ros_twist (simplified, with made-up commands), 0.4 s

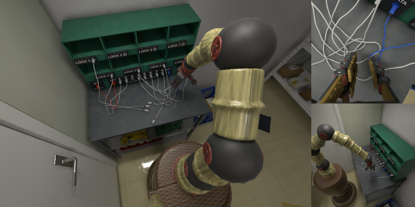R 575 -117 947, 28 8 -96, 52 -85 8, 25. Base. Camera 41 172 1698, 48 -13 -87, -26 -97 0

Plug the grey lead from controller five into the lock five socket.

twist: {linear: {x: -0.048, y: 0.253, z: -0.031}, angular: {x: -0.01, y: 0.14, z: 0.75}}
gripper: {position: 0.025}
cmd_vel: {linear: {x: 0.000, y: 0.000}, angular: {z: 0.000}}
